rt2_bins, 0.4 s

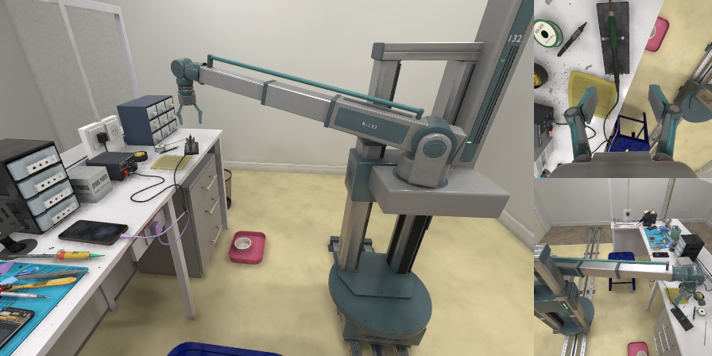R -286 -877 155, -8 -3 -100, -32 95 0, 71. Base. Camera 829 -446 476, -88 -7 -47, -7 100 0

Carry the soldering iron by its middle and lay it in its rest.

0 134 132 134 127 128 128 1 128 128 128
